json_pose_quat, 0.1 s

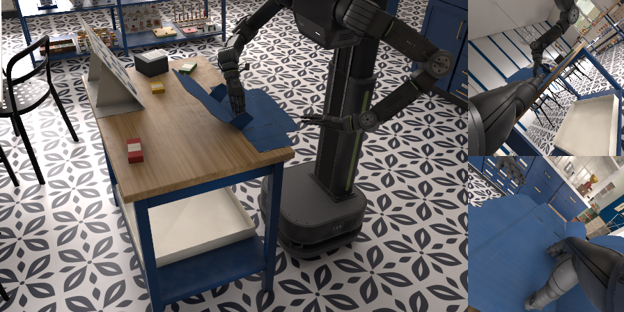R 397 -33 793, 1 2 -100, 11 99 3, 81, tips 12 -9 103, 17 89 104, 3 90 105, -11 90 102, -23 88 85. L 164 189 745, 41 -38 -83, -60 57 -56, 25, tips 46 -87 63, 22 -121 81, 3 -128 86, -14 -118 87, -34 -103 71. Base. Camera 1031 1338 1651, -33 -74 -59, -91 41 0
{"right": {"position": [0.397, -0.033, 0.793], "rotation": [0.005, 0.057, 0.998, 0.013], "gripper": 0.081, "thumb": [0.012, -0.009, 0.103], "index": [0.017, 0.089, 0.104], "middle": [0.003, 0.090, 0.105], "ring": [-0.011, 0.090, 0.102], "little": [-0.023, 0.088, 0.085]}, "left": {"position": [0.164, 0.189, 0.745], "rotation": [0.118, -0.380, 0.878, -0.267], "gripper": 0.025, "thumb": [0.046, -0.087, 0.063], "index": [0.022, -0.121, 0.081], "middle": [0.003, -0.128, 0.086], "ring": [-0.014, -0.118, 0.087], "little": [-0.034, -0.103, 0.071]}, "base": [0.000, 0.000, 0.000]}

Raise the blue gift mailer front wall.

{"right": {"position": [0.396, -0.033, 0.784], "rotation": [0.000, 0.058, 0.998, 0.000], "thumb": [0.015, -0.006, 0.104], "middle": [0.002, 0.093, 0.106], "little": [-0.024, 0.089, 0.086]}, "left": {"position": [0.148, 0.136, 0.715], "rotation": [0.143, -0.405, 0.853, -0.298], "ring": [-0.014, -0.121, 0.082]}}
